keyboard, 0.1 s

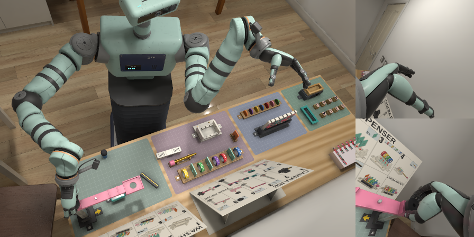R -209 915 170, -2 100 -1, -3 -1 -100, 27, tips 12 20 104, 19 59 105, 3 60 105. L 368 512 417, 7 12 -99, -100 3 -7, 81, tips 13 10 103, 18 -89 104, 3 -89 105. Base. Camera 1172, 12 87 49, 99 -14 0

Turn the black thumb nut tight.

R> e10 x14 thumb -1 -5 2 index 0 2 1 middle 0 2 1
